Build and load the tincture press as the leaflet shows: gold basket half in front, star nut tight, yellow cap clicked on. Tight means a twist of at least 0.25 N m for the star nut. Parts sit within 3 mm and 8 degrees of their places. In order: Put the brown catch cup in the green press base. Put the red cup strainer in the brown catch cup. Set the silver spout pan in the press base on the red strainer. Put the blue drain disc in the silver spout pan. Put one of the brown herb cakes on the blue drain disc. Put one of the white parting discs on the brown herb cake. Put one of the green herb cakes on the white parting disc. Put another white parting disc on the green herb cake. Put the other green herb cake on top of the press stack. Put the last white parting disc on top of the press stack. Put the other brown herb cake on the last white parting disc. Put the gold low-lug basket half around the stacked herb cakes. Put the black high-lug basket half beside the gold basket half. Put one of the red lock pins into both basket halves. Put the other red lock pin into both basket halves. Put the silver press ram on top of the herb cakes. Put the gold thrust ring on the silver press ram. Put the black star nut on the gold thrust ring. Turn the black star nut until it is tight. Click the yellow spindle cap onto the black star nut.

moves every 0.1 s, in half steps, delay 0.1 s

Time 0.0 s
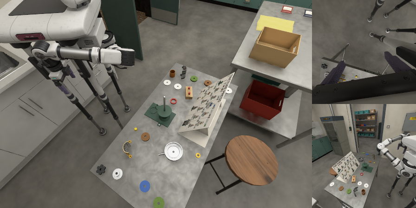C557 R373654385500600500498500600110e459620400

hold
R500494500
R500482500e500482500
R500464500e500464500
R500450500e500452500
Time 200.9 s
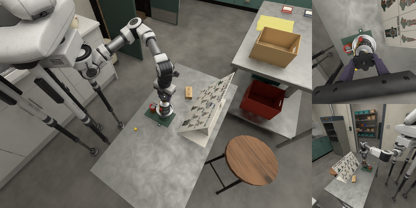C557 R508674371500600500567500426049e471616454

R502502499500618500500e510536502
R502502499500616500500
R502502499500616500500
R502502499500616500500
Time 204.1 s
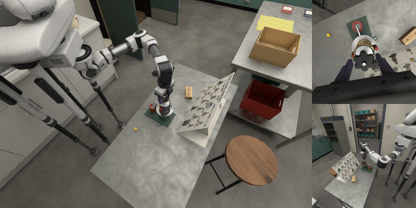C557 R508675371501600500553500585063e475630454

R500500500500388500500
R500500500500386500500
R500500500498384501500
R500500500498384501500
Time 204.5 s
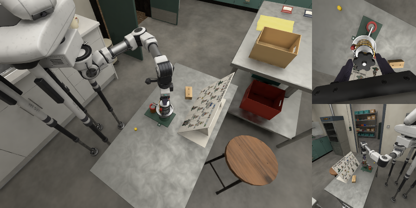C557 R508675371501600500475500597063e474626454

R500500500500384500500
R500498500501386502500
R500500500500386500500
R500500500500384500500
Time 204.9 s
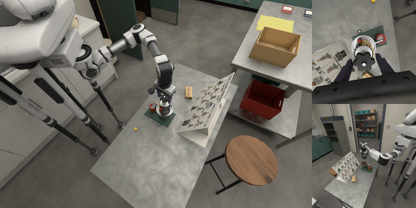C557 R508674371500600500412500547063e473621454

R500500500500384500500
R500500500500384500500
R500500500500386500500
R500500500500386500500e493478499
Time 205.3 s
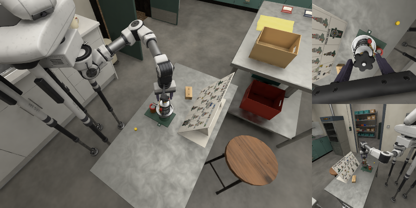C557 R508675371500600500405500467063e471615454

R500500500500386500500
R500500500500384500500
R500498500500384500500e494478496
R500500500500384500500e501502502
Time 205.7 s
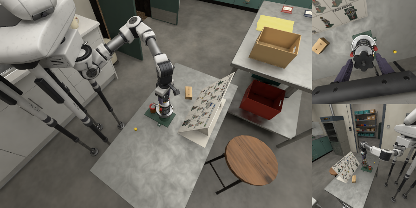C557 R508674371500600500460500408063e470610453

R500500500500386500500
R500500500500386500500e501504502
R500500500500386500500e501508502
R499500498500384500500
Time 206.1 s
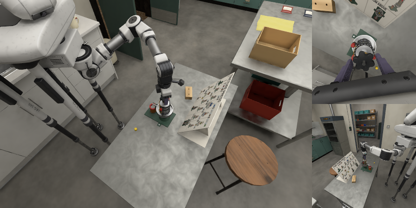C557 R508674371500600500539500408063e470612453

R500500500500384500500e499496498
R500500500500390500500e503506501
R500500500500414500500
R500500500500444500500
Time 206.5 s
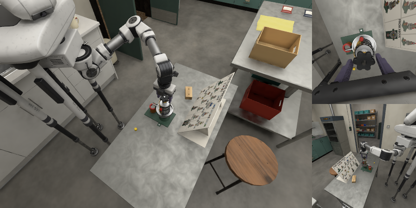C557 R508674371500600500591499459063e470611453

R500500500500472500500
hold
hold
R500500500500500500477
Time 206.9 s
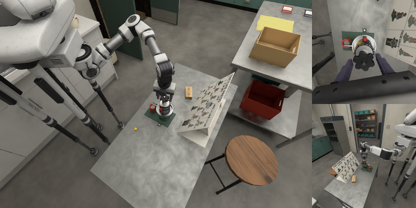C557 R508674371501600499596499471063e469609453

hold
hold
hold
hold
hold
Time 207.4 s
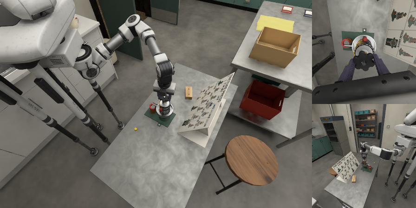C557 R508674371501600499596499471049e469609453

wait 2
R500502500500518500500
R500504500500538500500
R500504500500570500500e508528503
R500504500500598500500
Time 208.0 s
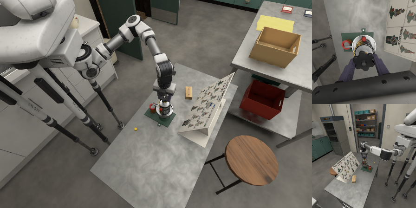C557 R508674371500600499589499455049e470612454

R500504500500614500500
R500502500500616500500
R502502499500616500500
R502502499500616500500
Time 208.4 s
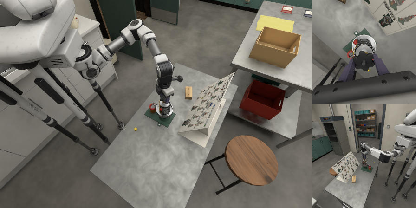C557 R508675371500600500531500405049e472618454

R502502499499616498500
R502502499499616498500
R502502499499616498500
R502500499499614498500
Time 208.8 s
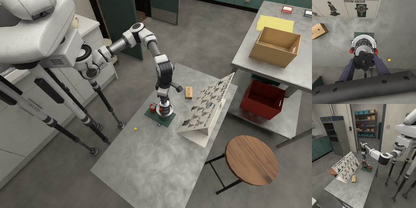C557 R508675371500600500451500413049e473623454

R502500499499614498500
R502500499499616498500
R501500497499616498500
R501500497500616500500
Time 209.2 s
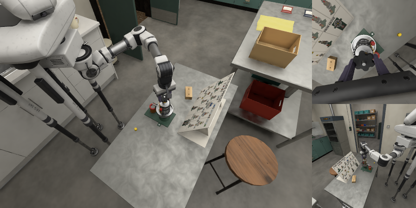C557 R508675371500600500403500477049e474627454

R501500497498616501500
R501500497498614501500
R499500498498614501500e498494501
R499498498498616501500
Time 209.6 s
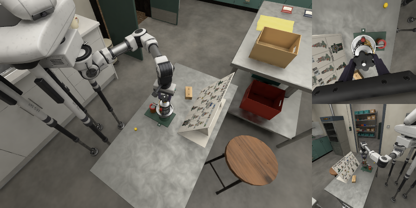C557 R508675371500600500417500555049e474629454

R499498498498616501500
R499498498498616501500
R499498498500616500500
R499498498500614500500e498488501
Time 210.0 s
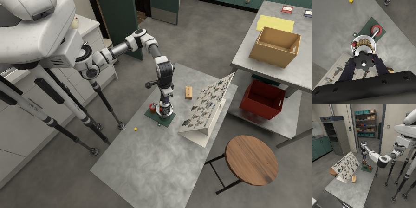C557 R508675371501600500484500599049e475631454

R499498498498614501500e495474503
R498498501500610500500
R498498501500586500500
R498500501500558500515
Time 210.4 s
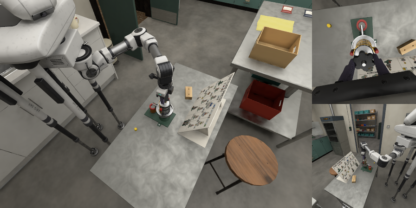C557 R508675371501600500559500581049e474629454

R500500500500528500514
R500500500500510500500
hold
hold
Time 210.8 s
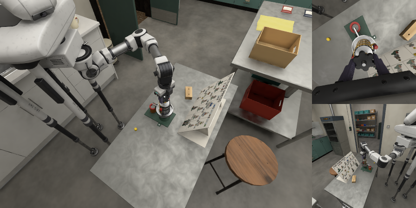C557 R508675371501600500573500568062e474629454

hold
R500500500500496500500
R500500500500484500500
R500500500500464500500
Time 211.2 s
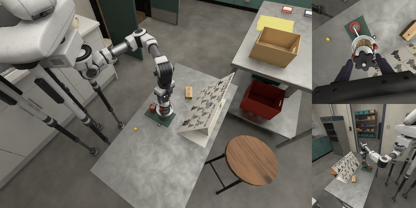C557 R508675371501600500570500572063e474629454

R500500500501430502500
R500500500501402502500
R500500500500388500500
R500500500500386500500
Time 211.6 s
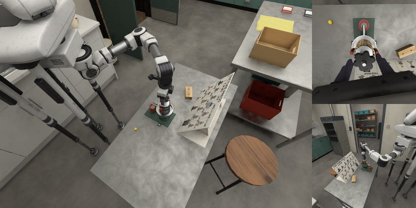C557 R508675371500600500515500599063e474626454

R500500500500384500500
R500500500500384500500
R500500500500386500500e495482503
R498500501500386500500
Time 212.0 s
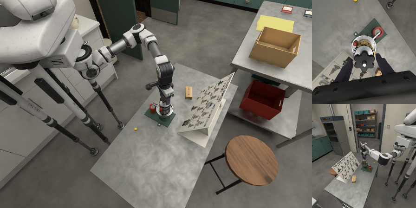C557 R508675371500600500438500578063e473621454

R500500500500384500500
R500500500500384500500
R500500500499386498500
R500500500500386500500
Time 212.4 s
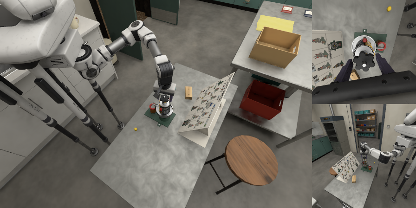C557 R508675371500600500400500508063e471616454

R499500498500384500500
R499498498500384500500e494476496
R500500500500386500500
R501500502500386500500e499502503
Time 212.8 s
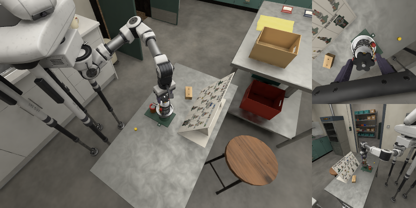C557 R508675371500600500427500432063e470611453

R500500500500384500500e501504502
R500500500500384500500
R500500500500386500500e500500500
R500500500500386500500e501506502
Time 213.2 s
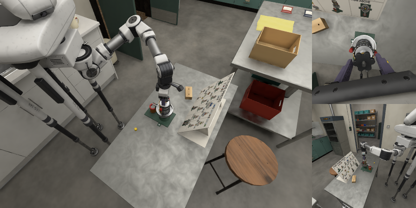C557 R508675371500600500500500400063e470610453

R500500500500384500500e500502500
R500498500500384500500e501504502
R500500500500386500500
R500502500500390500500e496484495
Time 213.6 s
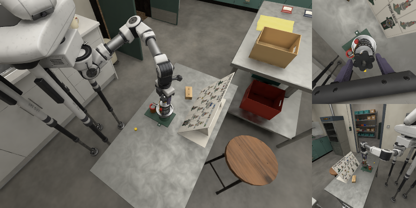C557 R508675371500600499573499432063e470611453

R500500500500414500500
R500500500500444500500
R500500500500472500500
hold
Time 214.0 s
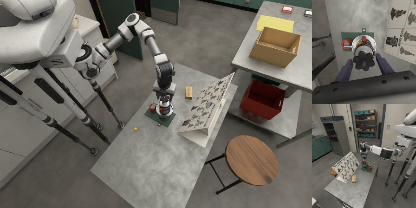C557 R508675371501600500596499471063e469607453

hold
R500500500500500500477
hold
hold
hold
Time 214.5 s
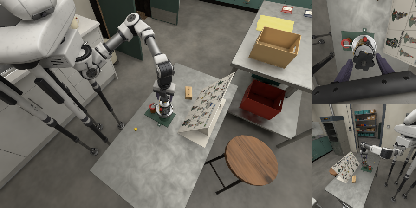C557 R508675371501600499596499472051e469607453

hold
hold
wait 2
R500500500500516500500
R500502500500538500500
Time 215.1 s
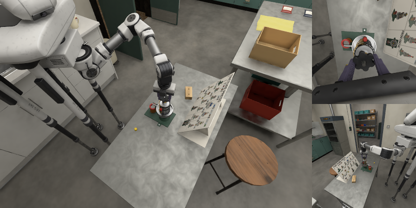C557 R508675371501600499595499468049e469608453

R500502500500570500500
R500502500500598500500
R500502500500612500500
R500502500500614500500
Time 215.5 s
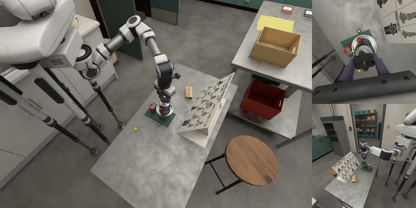C557 R508676371500600500558500419049e470613454

R502502499500614500500
R502502499500614500500
R502500499500614500500
R502500499499614498500
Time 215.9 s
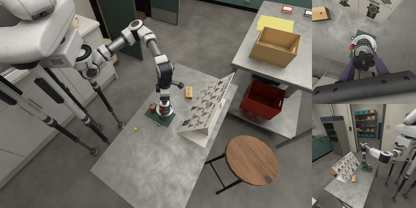C557 R508676371500600500481500402049e472618454

R502500499499616498500
R502500499499616498500
R502500499499614498500
R501500497499614498500
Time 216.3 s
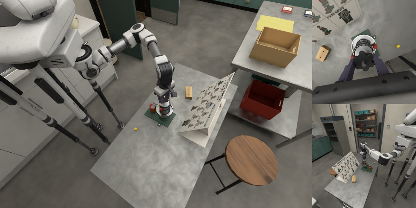C557 R508676371500600500415500447049e473623454

R501500497499614498500
R501498497498614501500
R501498497498614501500
R501498497498616501500
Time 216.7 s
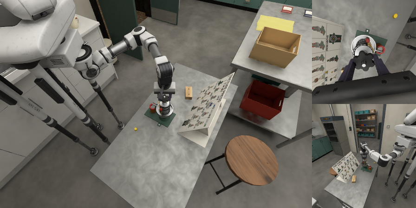C557 R508676371500600500403500525049e474627454

R499498498498616501500
R499498498498614501500
R499498498498614501500
R499498498498614501500e498492501
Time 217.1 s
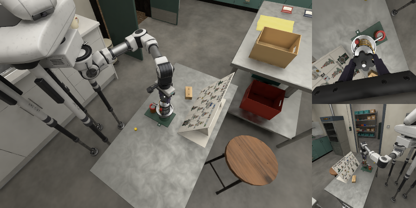C557 R508676371501600500452500588049e475631454

R499496498498614501500
R499496498500614500500
R499496498500616500500
R498496501500610500500
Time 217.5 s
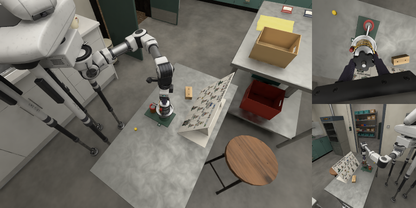C557 R508676371501600500531500595049e475631454

R498498501500586500500
R498498501500556500500
R500498500500528500500
hold
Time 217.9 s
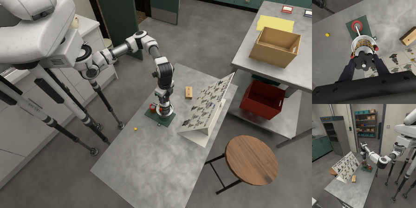C557 R508676371501600500566500575050e475632454

R498500501
hold
R498500501501512502515
R498500501501512502513
R498500501500510500500
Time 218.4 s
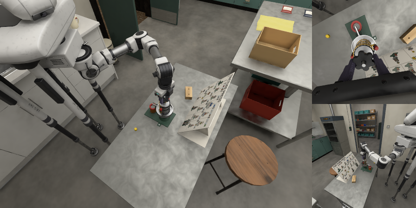C557 R508676371500600500567500574050e475633454

hold
hold
hold
R500500500500500500500
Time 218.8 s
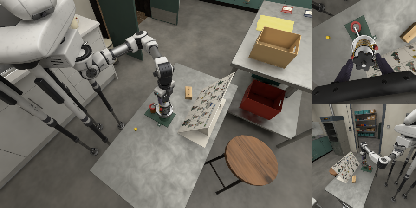C557 R508676371501600500570500572063e475633454

R500500500500484500500
R500500500500466500500
R500500500500438500500
R500500500500414500500
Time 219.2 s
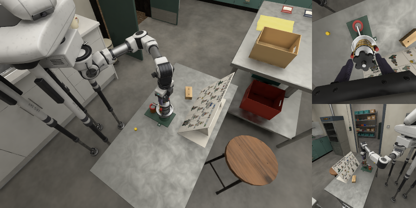C557 R508676371501600500551500586063e475632454

R500500500500402500500
R500500500498400501500
R500500500498400501500
R501500502501400502500
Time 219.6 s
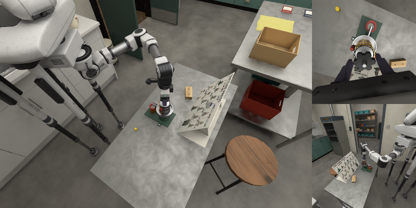C557 R508676371501600500482501598063e474628454

R500500500501400502500
R500500500500398500500
R500500500500398500500
R500500500500404500500
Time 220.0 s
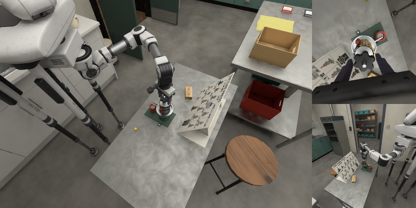C557 R508676371500600500422500562063e473624454

R500500500500424500500
R500500500500448500500
R500500500500472500500
hold
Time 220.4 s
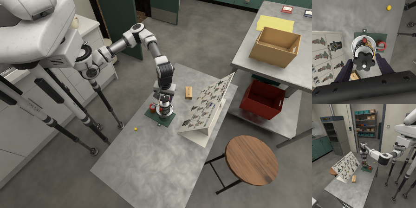C557 R508676371500600500403500526063e473622454

hold
hold
R500470500498502501500e498494501
R497442499e497486499
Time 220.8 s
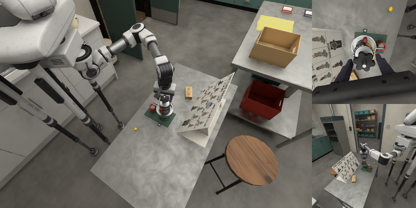C557 R508674371500600500403500525063e473621454

R490430494494506501500e494480501
R480440490492512502476
R465466483490512503500
R453494476489512505500
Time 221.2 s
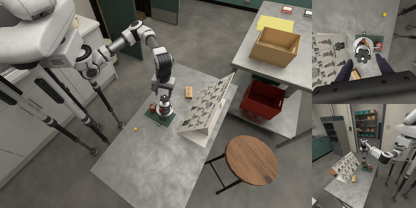C557 R504662369499600494405501531062e471618455

R439526470487514506500
R430550465486518507500
R425568465484520508500
R427576464482520509500
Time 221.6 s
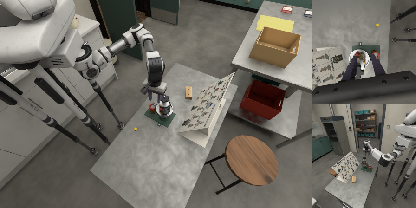C557 R490671362493599485409500542039e472626457

R428582466482520509500
R431584467482522509500
R434584470483522511500
R437586471484520512500
